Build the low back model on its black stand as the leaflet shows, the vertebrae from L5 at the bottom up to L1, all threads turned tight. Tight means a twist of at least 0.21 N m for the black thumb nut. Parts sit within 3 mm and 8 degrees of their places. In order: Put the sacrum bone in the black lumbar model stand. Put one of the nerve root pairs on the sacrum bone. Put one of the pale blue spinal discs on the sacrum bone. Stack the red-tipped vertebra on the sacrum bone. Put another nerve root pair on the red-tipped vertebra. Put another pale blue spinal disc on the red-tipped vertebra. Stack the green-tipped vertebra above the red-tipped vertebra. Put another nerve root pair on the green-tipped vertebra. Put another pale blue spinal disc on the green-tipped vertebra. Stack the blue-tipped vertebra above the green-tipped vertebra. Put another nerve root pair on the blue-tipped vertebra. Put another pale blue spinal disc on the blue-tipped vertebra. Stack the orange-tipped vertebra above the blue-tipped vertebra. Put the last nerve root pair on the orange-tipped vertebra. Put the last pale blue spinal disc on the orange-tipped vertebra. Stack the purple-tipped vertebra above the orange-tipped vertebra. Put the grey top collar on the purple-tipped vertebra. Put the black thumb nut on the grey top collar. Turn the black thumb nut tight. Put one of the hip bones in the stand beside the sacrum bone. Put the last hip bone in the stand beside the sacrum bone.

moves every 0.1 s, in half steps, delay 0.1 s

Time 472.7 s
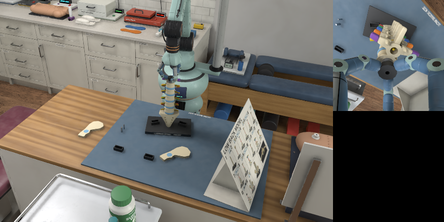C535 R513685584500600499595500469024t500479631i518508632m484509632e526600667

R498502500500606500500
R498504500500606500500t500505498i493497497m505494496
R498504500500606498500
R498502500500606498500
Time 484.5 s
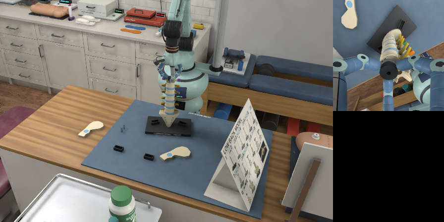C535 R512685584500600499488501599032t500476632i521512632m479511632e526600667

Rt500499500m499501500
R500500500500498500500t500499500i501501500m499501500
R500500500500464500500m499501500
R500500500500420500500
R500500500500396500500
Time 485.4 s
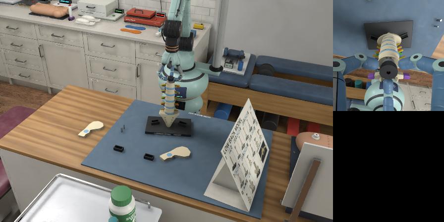C535 R512685584500600500415501552037t500474632i523513632m477513632e526600667

R500500500500390500500
R500500500500394500500
R500500500500392500500
R500500500500392500500
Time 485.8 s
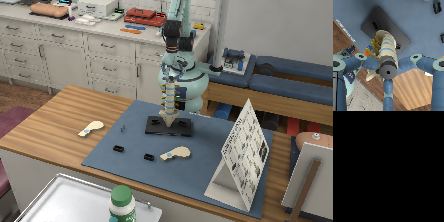C535 R512685584500600500404500473037t500474632i523513632m477513632e526600667

R500500500500392500500
R500500500500392500500
R500500498498392502500
R500500498498392502500
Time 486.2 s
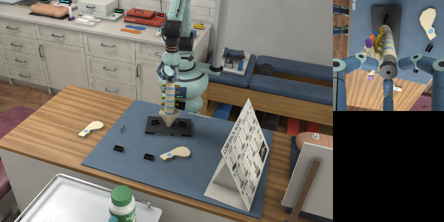C535 R512685584500600500453500412037t500474632i523513632m477513632e526600667

R500500500500390500500
R500500502502390500500
R500500500500390502500
R500500500500392502500
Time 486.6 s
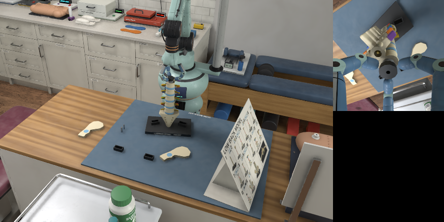C535 R512685584500600500533500406037t500474632i523513632m477513632e526600667

R500500500500394500500
R500500500500392500500
R500500500500390502500
R500500500500390502500
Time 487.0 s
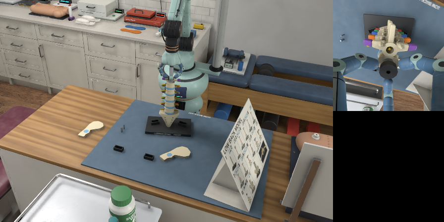C535 R512685584500600500591500459037t500474632i523513632m477513632e526600667

R500500500500390500500
R500500500500392500500
R500500500498390500500
R500500500498392500500
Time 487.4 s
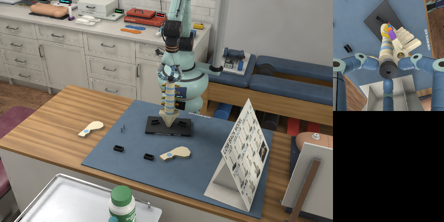C535 R512685584500600500592500539037t500474632i523513632m477513632e526600667

R500500500500394502500
R500500500500428502500
hold
R500500500500496500500
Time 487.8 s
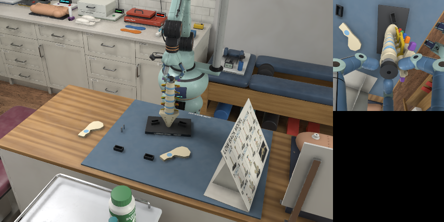C535 R512685584500600500544500590037t500474632i523513632m477513632e526600667

Rt500504500i497498500m503499500
Rt500506501i495497500m506497500
Rt500502500i497498499m503498499
Rt500503500i496498500m504498500
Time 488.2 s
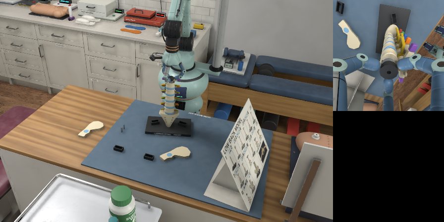C535 R512685584500600500543500590031t500477632i520512632m479512632e526600667

Rt500503500i496498500m504498500
Ri501500500
Rt500500499i498499499m502499499
Rt500502497i495497496m505498496
R500500500500502500500i493496496m505497496
R500500500500536500500i494497497
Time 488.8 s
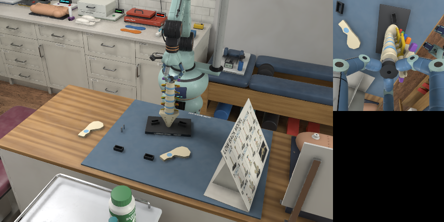C535 R512685584500600500543500590025t500479632i518510632m483510632e526600667

R500498500500580500500t500502499
R500498500500604498500
R500498500500608498500t500503499i494497497m505497497
R500498500500608500500t500504498i493497496m506497496
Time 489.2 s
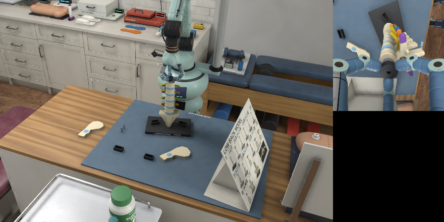C535 R512685584500600499586500551025t500479632i518510632m483510632e526600667

R500500500500608500500i492497496m506496496
R500500500500610498500
R500498500500608498500
R500498500500608500500
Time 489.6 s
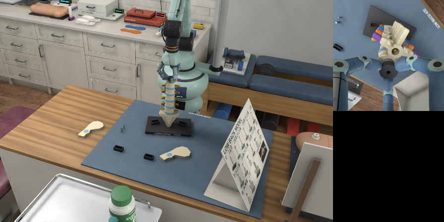C535 R512685584500600499596499472024t500479632i518510632m483509632e526600667

R500498500500608500500
R500498500500610498500
R500498500500610498500
R502498500500610498500
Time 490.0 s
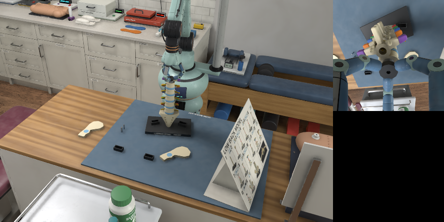C535 R512685584500600499546499411024t500479632i518510632m483509632e526600667

R502500500500608498500
R500500500500610498500
R500498500502610498500
R502498498502608500500
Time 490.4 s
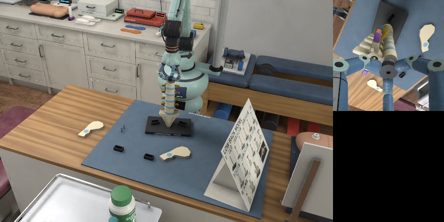C535 R512685584500600499466499406024t500479632i517510632m483509632e526600667

R502500498500608500500
R500500500498610500500
R500498500500610500500
R500498498500610498500
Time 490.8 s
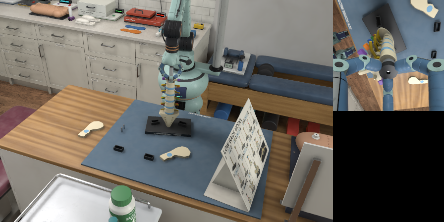C535 R512685584500600499408500460024t500479632i517510632m482509632e526600667

R500500498500608498500
R500500500500608500500
R500498498500610500500
R500498498500610500500
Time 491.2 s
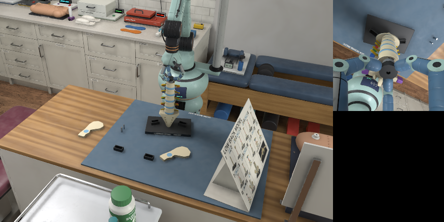C535 R512685584500600500408500540025t500479632i517510632m482509632e526600667

R500500500500608500500
R500500500500608500500
R500498498500606498500
R500498498500572498500
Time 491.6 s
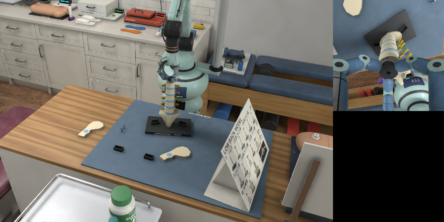C535 R512685584500600499466500594025t500479632i517510632m482509632e526600667

R500500500500530500500i494496495
hold
Rm507496496
R500498498500500500500i494497496m506497496
Rt500501500i497499499m503499499
Rt500499500i501500500m499500500
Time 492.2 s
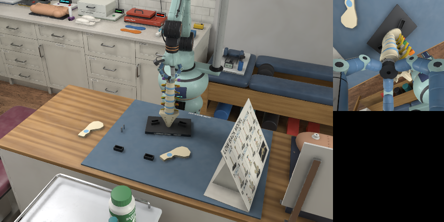C535 R512685584500600499488501599025t500479632i518510632m482510632e526600667

Rt500497500i502501500m497501500
R500500500t500495500i504502500m496502500
hold
hold
Rm498501500
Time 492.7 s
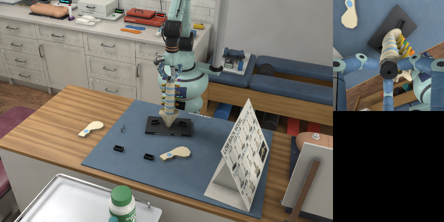C535 R512685584500600499488501599034t500474632i522512632m478512632e526600667

R500500500500498500500i501501500m499501500
R500500500500464500500
R500500500500420500500
R500500500500398502500
R500500500500392502500
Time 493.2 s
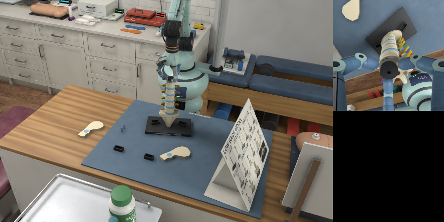C535 R512685584500600499460501592036t500474632i522513632m478513632e526600667

R500500500500392500500
R500500498500392500500
R500500498500390500500
R500500500500392500500
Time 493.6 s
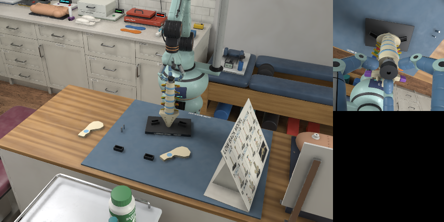C535 R512685584500600500406500534036t500474632i523513632m478513632e526600667

R500500500500392500500
R500500500498390500500
R500500500498390500500
R500500500500392502500
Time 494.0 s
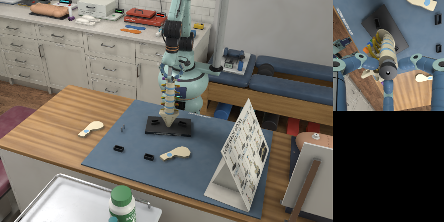C535 R513685584500600499411500454036t500474632i523513632m478513632e526600667

R500500500500392502500
R500500500500392500500
R500500500500390500500
R500500500500394502500
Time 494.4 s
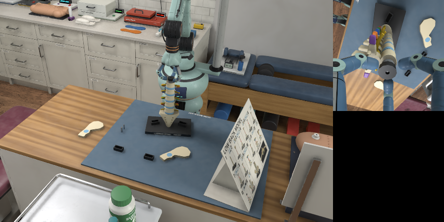C535 R513685584500600499473499404036t500474632i523513632m478513632e526600667

R500500500500392502500
R500500500500392500500
R500500500500392500500
R500500500500390502500
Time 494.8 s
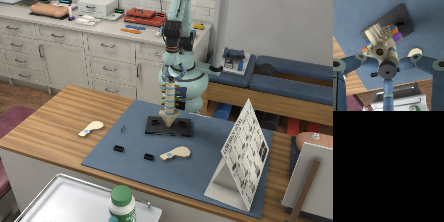C535 R513685584500600499550499414036t500474632i523513632m478513632e526600667

R500500500500392502500
R500500500500392500500
R500500500500392500500
R500500500498390502500
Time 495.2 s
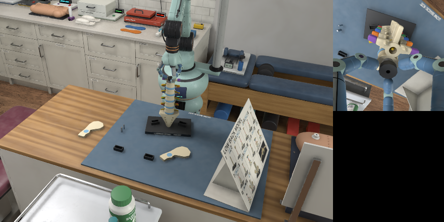C535 R512685584500600500598500478036t500474632i523513632m478513632e526600667

R500500500498390502500
R500500500500392500500
R500500500500392500500
R500500500500394502500
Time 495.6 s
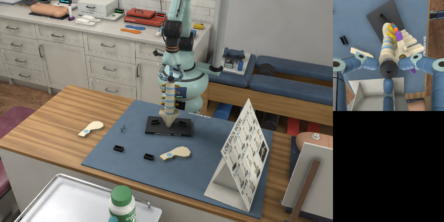C535 R512685584500600499583500556036t500474632i523513632m478513632e526600667

R500498500500428502500
R500500500500472500500
R500500500500494500500
Rt500504500i497498500m503499500
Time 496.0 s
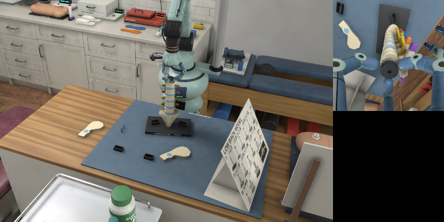C535 R512685584500600500543500590036t500474632i523513632m478513632e526600667

Rt500506500i495497500m505497500
Rt500502500i497498499m503498499
Rt500503500i496498500m504498500
Ri501500500m504498500
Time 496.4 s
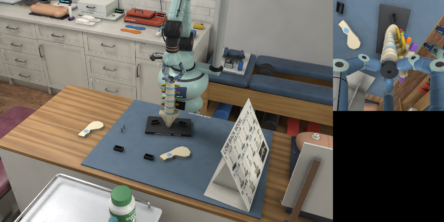C535 R512685584500600500543500590028t500478632i519511632m481511632e526600667

Rt500503500m500500501
Rt500501500i501500500m499501500
Rt500500499i495498498m503498498
Rt500502498i492496497m507496496
Rt500503498i493496497
R500500498500502500500i495497497
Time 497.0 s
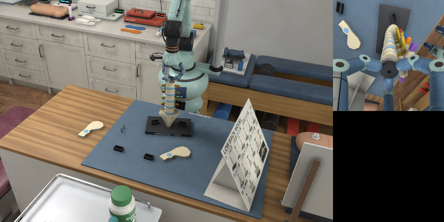C535 R512685584500600500543500590025t500480632i518511632m482510632e526600667

R500500498500536500500
R500500498500580500500i495497497
R500500500500604498500t500503498i493497496
R500500500500608498500t500504498i492496496m506496496
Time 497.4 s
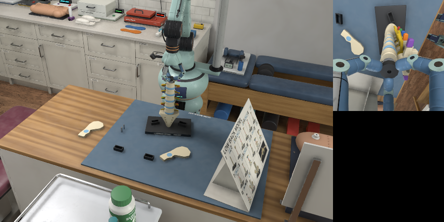C535 R513685584500600500567501574025t500480632i519510632m483510632e526600667

R500500500500608500500
R500500500500610500500
R500500500500610498500
R500500500500610498500
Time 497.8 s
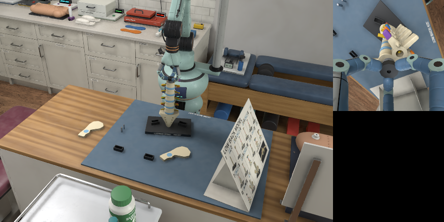C535 R512685584500600499600500502024t500480632i519509632m483509632e526600667

R502500500500608498500
R502500500500608498500
R502500498500608498500
R502500498502608498500
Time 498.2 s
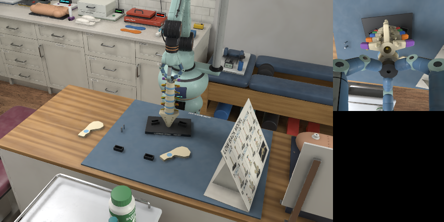C535 R512685584500600499569499428024t500480632i518509632m483509632e526600667

R502500498500610498500
R502500498500610500500
R502500498500608500500
R502500498500610500500
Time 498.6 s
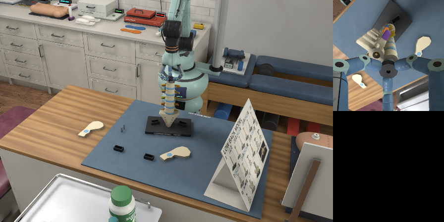C535 R512685584500600499495499400024t500479632i518509632m483508632e526600667

R502500498500610500500
R502500496500608498500
R502500496500608498500
R502500496500610500500
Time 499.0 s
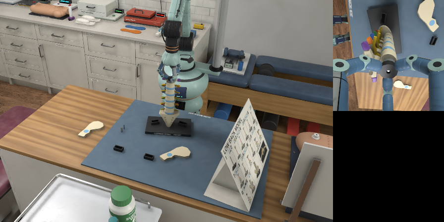C535 R512685584500600500424500435024t500480632i518509632m482509632e526600667

R502500496500608500500
R502500496500610500500
R500500496500610500500
R500500496500610500500
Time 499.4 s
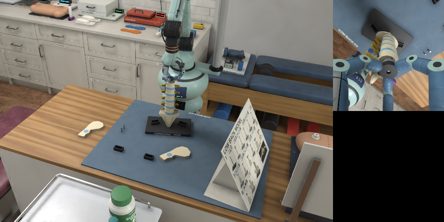C535 R512685584500600500401500511024t500480632i517510632m482509632e526600667

R500500496500608500500
R500500496500608500500
R500500496500608500500
R500500498500606500500
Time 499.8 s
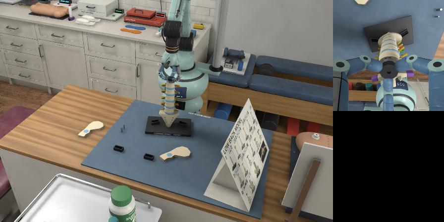C535 R513685584500600500441500580024t500481632i518510632m482510632e526600667

R500500498500574500500m507495496
R498500498500528500500
hold
hold
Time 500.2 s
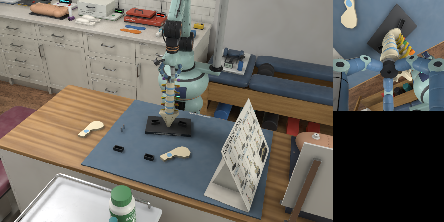C535 R513685584500600500489500599024t500481632i518510632m483509632e526600667

Rt500502499i496497498m504497498
Rt500501500i499499500m501499500
Rt500498500i501501500m499501500
Rt500496500i503502500m497502500
Rt500495500i504502499m496502499
Rt500496500
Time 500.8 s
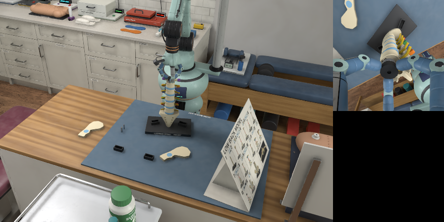C535 R512685584500600500489500599030t500478632i520511632m480511632e526600667

Ri502501500
Rm499501500
R502500500500482500500t500499501m499501501
R500500500500442500500
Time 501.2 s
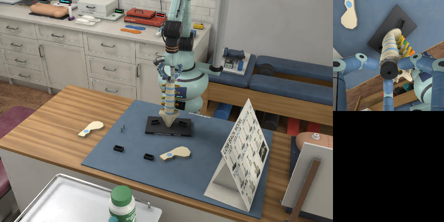C535 R512685584500600500487500599035t500475632i523512632m478512632e526600667

R500500500500406500500i500501500
R500500500500394500500
R500500500498392502500
R500500500498390502500
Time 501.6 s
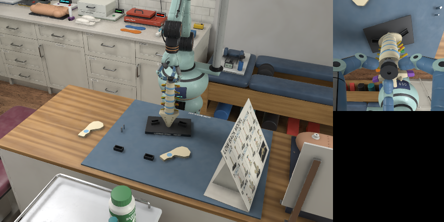C535 R512685584500600500428500569037t500474633i523513632m477513633e526600666

R500500502500392500500
R500500502500392500500
R498500500500390500500
R500500500500392502500
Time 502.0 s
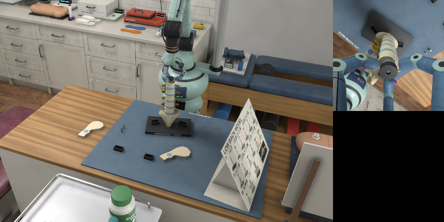C535 R512685584500600499400500494037t500474633i523513632m477513633e526600667

R500502500500390502500
R500500500500390500500
R500500500500392500500
R500500500500390500500
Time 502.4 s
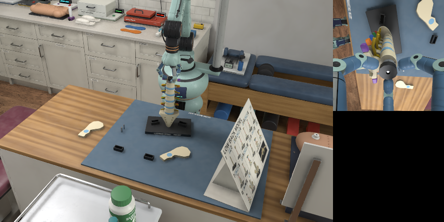C535 R512685584500600499436500423037t500474633i523513632m477513633e526600667

R500500500500390502500
R500500500500392502500
R500500500500390500500
R500500500500390500500
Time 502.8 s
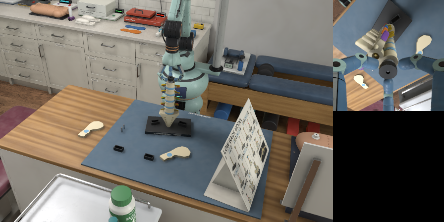C535 R512685584500600499513499401037t500474633i523513632m477513633e526600667

R500500500500394502500
R500500500500390502500
R500500500500392500500
R500500500500392500500
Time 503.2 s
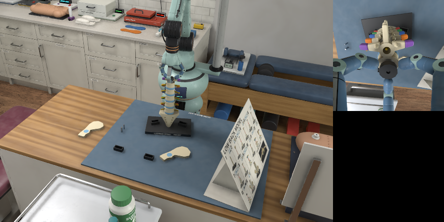C535 R512685584500600499581500441037t500474633i523513632m477513633e526600667

R500500500500390502500
R500500500500390502500
R500500500500392500500
R500500500500392500500
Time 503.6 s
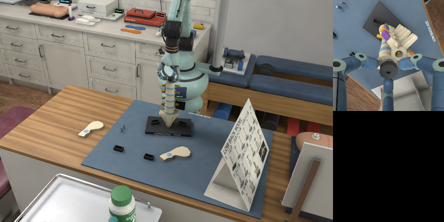C535 R512685584500600500598500519037t500474633i523513632m477513633e526600667

R500500500498390500500
R500500500498392502500
R500500500500408502500
R500500500500450500500
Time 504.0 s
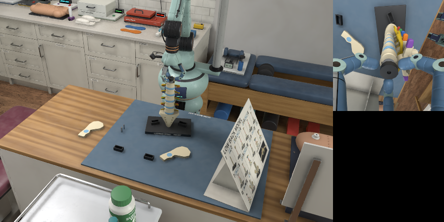C535 R512685584500600499555501584037t500474633i523513632m477513633e526600667

hold
hold
Rt500510500i492495500m508495500
Rt500503499i497498499m503498499
